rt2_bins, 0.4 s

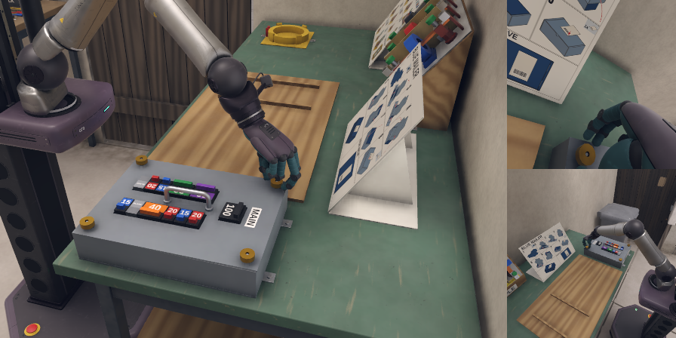R 681 -119 92, 0 0 -100, 95 -32 0, 33, tips 15 24 124, 24 71 125, 6 71 125, -10 40 66, -22 39 59. Base. Camera 844 -919 672, -21 80 -56, 96 26 1

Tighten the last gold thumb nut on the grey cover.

0 127 128 127 128 128 128 157 128 128 128 128 128 128 128 128 128 128 128 128 128 128 128 128 128 128
